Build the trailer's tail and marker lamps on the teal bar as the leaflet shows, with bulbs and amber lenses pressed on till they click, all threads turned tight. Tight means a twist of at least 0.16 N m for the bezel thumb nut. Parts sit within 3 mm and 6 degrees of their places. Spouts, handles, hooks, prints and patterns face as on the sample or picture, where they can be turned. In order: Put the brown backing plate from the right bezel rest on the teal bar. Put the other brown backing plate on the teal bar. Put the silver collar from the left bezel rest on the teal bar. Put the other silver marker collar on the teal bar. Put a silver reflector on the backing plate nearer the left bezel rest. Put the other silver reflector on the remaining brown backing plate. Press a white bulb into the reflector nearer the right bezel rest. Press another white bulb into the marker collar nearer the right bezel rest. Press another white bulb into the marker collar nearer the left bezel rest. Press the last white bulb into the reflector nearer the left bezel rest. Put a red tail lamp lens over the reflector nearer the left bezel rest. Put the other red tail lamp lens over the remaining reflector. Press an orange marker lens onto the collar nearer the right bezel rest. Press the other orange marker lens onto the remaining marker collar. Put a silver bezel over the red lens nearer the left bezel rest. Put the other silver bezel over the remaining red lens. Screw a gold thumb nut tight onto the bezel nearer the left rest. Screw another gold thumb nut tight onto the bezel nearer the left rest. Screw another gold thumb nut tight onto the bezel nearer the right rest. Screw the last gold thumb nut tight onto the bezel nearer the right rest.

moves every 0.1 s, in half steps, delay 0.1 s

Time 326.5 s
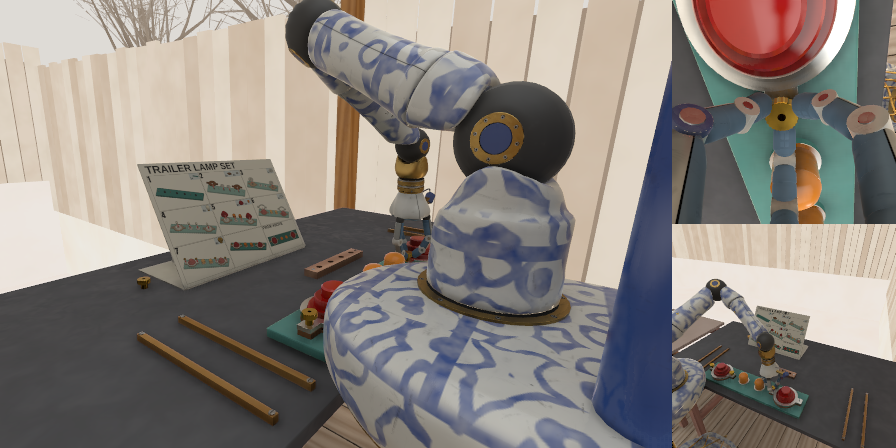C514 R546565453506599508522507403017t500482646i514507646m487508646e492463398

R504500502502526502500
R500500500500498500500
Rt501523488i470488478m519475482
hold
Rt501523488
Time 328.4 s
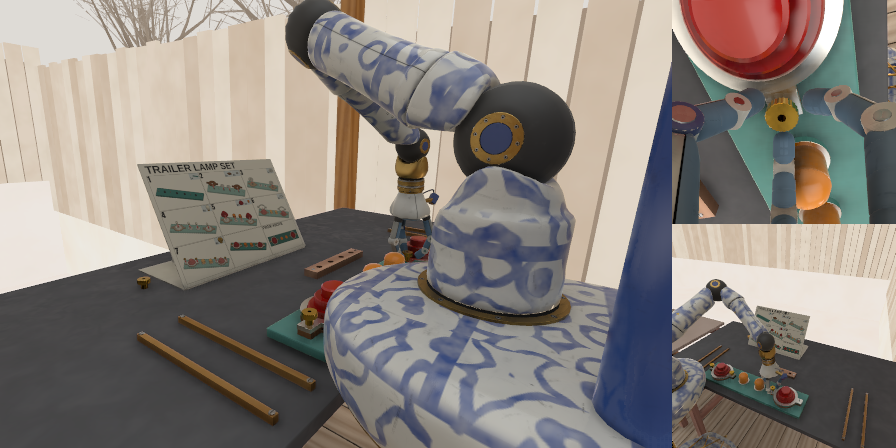C514 R546565453505600508517507402034t500475647i521512646m478513646e492463398

R498452500t500498500
R490438495500494500500i501501500m499500500
R477438490500486500500
R444454476500476498500e474470439
R413474463500464496500e460476422
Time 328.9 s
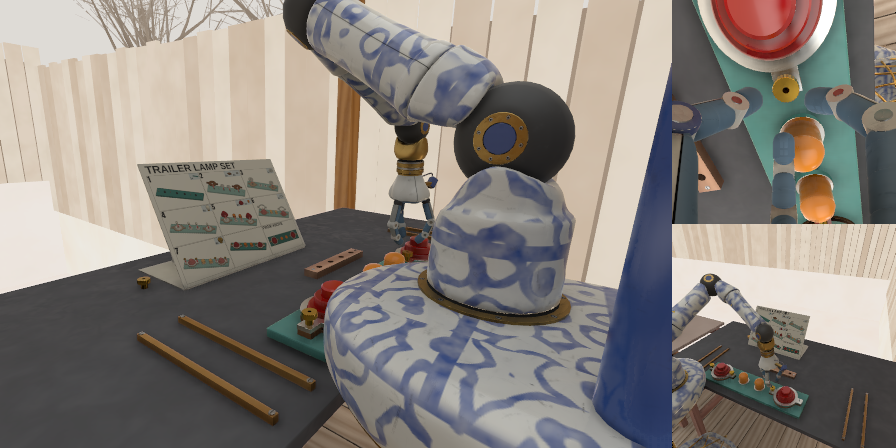C514 R543553452505599509523508403036t500474647i522513646m477513646e489455389

R386484451500452496500e457474405
R375488445500444496500
R371490445501440494500
R369490445501436494500
R369494443501432494500
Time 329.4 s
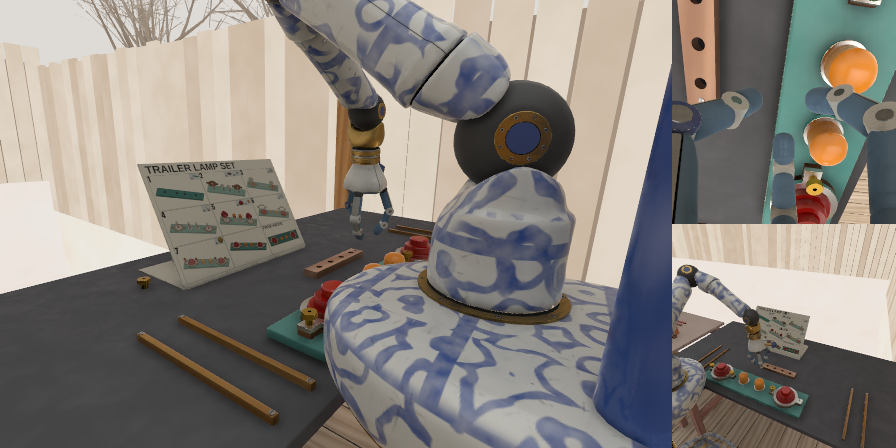C514 R512549439505599513566506425036t500474647i522513646m477513646e481448362

R369496443501428492500
R369500443501428492500e494500421
R369504443501428492500e493506429
R371508445501426490500
R371512445503426490500
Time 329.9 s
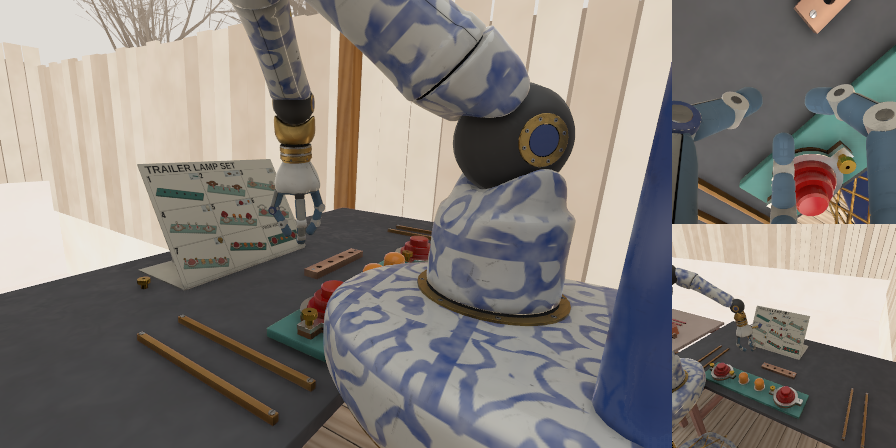C514 R477549424503599516598500481036t500474647i522513646m477513646e479448341

R369516445503426490500
R369520445503428490500
R368524449503432490500
R368526457503434490500e473546485
R370528477503436490500e465558507
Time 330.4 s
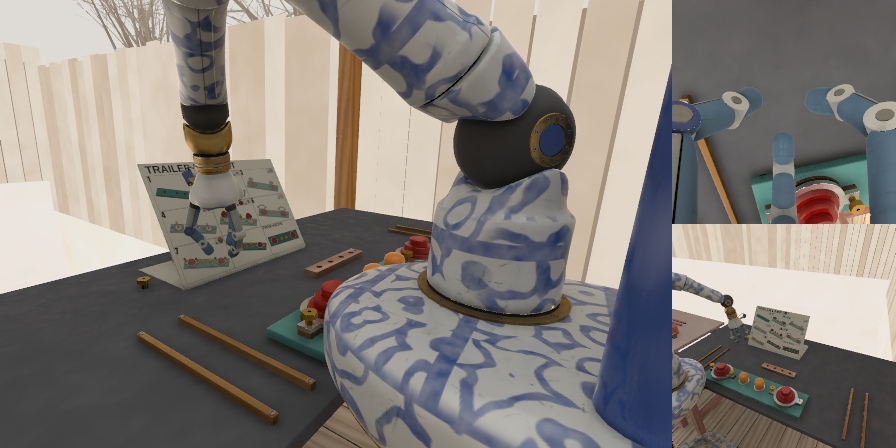C514 R442554410502598521589489544036t500474647i522513646m477513646e474456332

R371530501503442490500
R378530532503448492500
R392530552503456492500
R422524553500468496500
R451516543500478498500
